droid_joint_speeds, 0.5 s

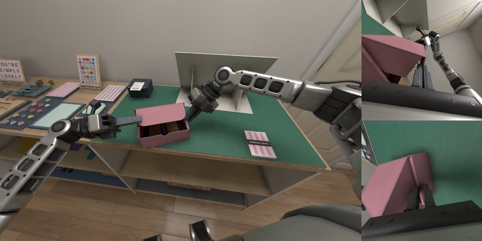R joints 74 51 -79 96 108 -65 37, 465 -136 84, 0 59 -81, 1 -81 -59, 13. L joints 27 37 -30 99 127 -60 -20, 429 51 154, 1 -100 0, -58 -1 81, 2. Torso joints 419. Base. Head -14 45. Camera 117 -19 435, 69 -17 -71, -24 -97 0

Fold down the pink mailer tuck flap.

[0.00, 0.00, 0.00, 0.00, 0.00, 0.00, 0.00, 0.89, 0.00, -0.03, 0.01, -0.04, -0.02, -0.03, -0.33, 0.89, -0.001, 0.000, 0.000, 0.000, 0.00, 0.00]
